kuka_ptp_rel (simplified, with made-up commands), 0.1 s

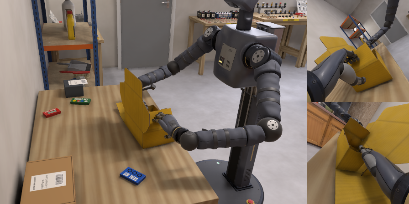R joints 34 32 -43 75 109 -55 -71, 542 -79 17, 2 50 -86, 27 83 49, 27, tips 51 105 75, 26 140 101, 5 154 102, -18 145 97, -40 123 85. L joints 30 49 -38 80 140 -64 -93, 516 189 108, 12 -70 -71, -12 70 -71, 64, tips 15 -7 124, 21 -84 125, 3 -88 125, -12 -87 122, -28 -90 109. Torso joints 681. Base. Camera 928 1199 778, -30 -84 -45, -95 32 4

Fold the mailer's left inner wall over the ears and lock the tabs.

R: PTP_REL {A1 0.05, A2 0.08, A3 0.01, A4 0.13, A5 0.01, A6 -0.03, A7 0.15}
R: GRIP(27.7)
L: PTP_REL {A1 0.86, A2 -0.27, A3 -2.06, A4 0.39, A5 0.57, A6 1.68, A7 -0.40}
L: GRIP(66.2)
L: SET_index({index_x -0.1, index_y -1.0, index_z 0.0})
SET_torso({t1 -1.2})
